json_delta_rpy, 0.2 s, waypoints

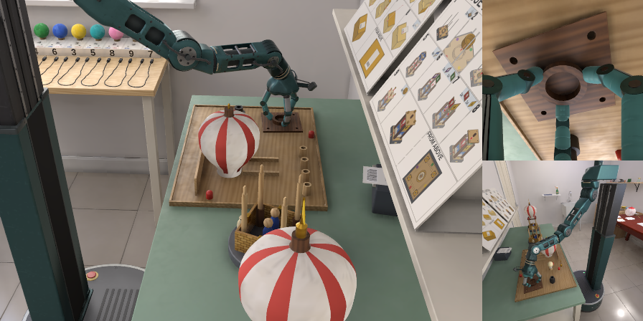R 594 277 30, 0 0 -100, -70 -72 0, 50, tips 0 -34 152, 30 17 152, -27 16 152. Base. Camera 504 -1227 838, -2 84 -54, 100 3 1

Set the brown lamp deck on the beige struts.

{"arm": {"position": {"x": 0.1, "y": -0.4, "z": 4.3}, "rotation": {"roll": 0.1, "pitch": 0.0, "yaw": 0.0}, "grip": 0.24, "thumb": {"thumb_x": 0.0, "thumb_y": 22.0, "thumb_z": -8.4}, "index": {"index_x": -26.4, "index_y": -15.1, "index_z": -12.5}, "middle": {"middle_x": 25.7, "middle_y": -14.3, "middle_z": -12.4}}}
